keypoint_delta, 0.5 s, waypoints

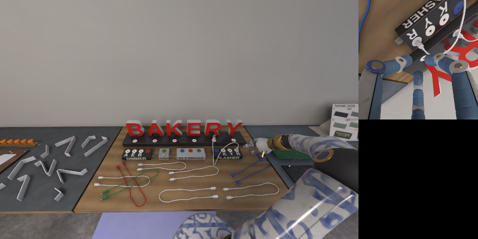R 444 587 519, -26 79 55, -40 -61 68, 25, tips 0 -20 146, 18 10 146, -18 10 146. Base. Camera 716, 0 58 82, 100 0 0

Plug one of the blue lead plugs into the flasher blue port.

R461450502552526410592563427t500500500i501500500m500500500 B500500500
